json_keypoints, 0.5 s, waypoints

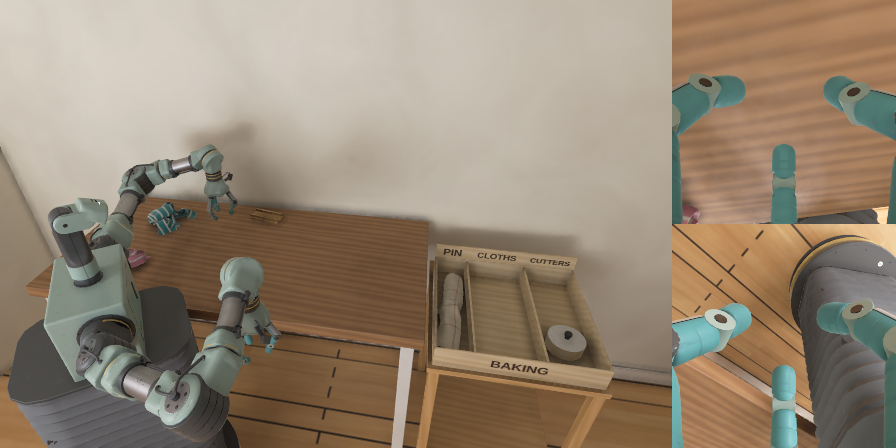R 365 -290 1041, -1 0 -100, -94 35 1, 49, tips 0 -32 146, 28 16 147, -28 16 146. L 433 478 991, 0 -1 -100, 95 -32 1, 57, tips 0 37 147, 32 -18 147, -32 -18 147. Base. Camera 272 -1027 1880, 33 76 -55, 91 -41 -2
{"right": {"points": [366.3, -290.0, 1161.1, 397.5, -302.0, 1040.8, 332.9, -277.5, 1041.4], "thumb": [0.0, -32.4, 146.4], "index": [28.4, 16.3, 146.7], "middle": [-28.3, 16.1, 146.1]}, "left": {"points": [432.6, 478.8, 1110.6, 469.5, 465.3, 990.8, 396.4, 490.1, 990.4], "thumb": [0.0, 36.9, 146.8], "index": [31.6, -18.1, 147.2], "middle": [-31.6, -18.3, 147.1]}, "base": [0.0, 0.0, 0.000]}

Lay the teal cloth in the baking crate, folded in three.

{"right": {"points": [366.2, -289.7, 1161.2, 397.5, -301.5, 1040.9, 332.9, -277.1, 1041.6], "thumb": [0.0, -32.3, 146.4], "index": [28.5, 16.2, 146.6], "middle": [-28.3, 16.2, 146.1]}, "left": {"points": [352.3, 678.3, 1089.5, 385.7, 658.1, 969.6, 319.4, 698.0, 969.4], "thumb": [0.0, 37.0, 146.7], "index": [31.8, -18.1, 147.1], "middle": [-31.7, -18.3, 147.1]}, "base": [-0.1, 0.0, 0.000]}
